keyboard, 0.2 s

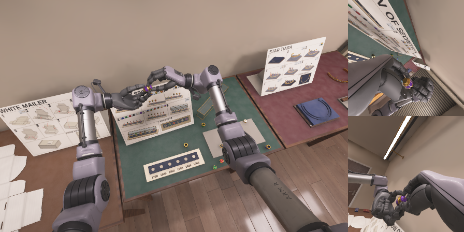R -91 501 428, -90 38 -21, -43 -88 23, 13, tips 15 31 125, 22 61 126, 5 57 126, -11 40 62, -27 38 56. L -120 509 420, 88 -39 25, -35 -92 -20, 30, tips 15 -25 124, 22 -69 125, 5 -70 126, -11 -40 66, -27 -37 59. Base. Head -17 60. Camera 877, 0 87 50, 100 0 0

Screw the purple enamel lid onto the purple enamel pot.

R> i4 q2 j1 x13 index 0 2 0 ring 0 0 1 little 0 -1 1 L> k3 e2 l1
